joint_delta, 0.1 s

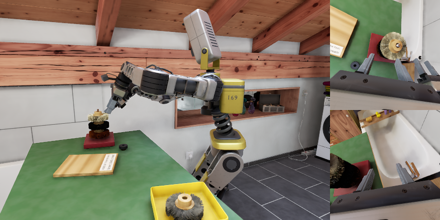R joints 66 14 -61 84 -145 70 38, 618 14 118, 69 29 -67, 39 -92 0, 62. L joints 102 50 -89 108 -105 81 85, 519 199 181, 50 -1 -87, 36 -91 22, 58. Torso joints 389. Base. Camera 117 1124 374, 14 -97 -20, -99 -14 0

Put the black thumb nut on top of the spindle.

L487511500504525525569500 B500500500
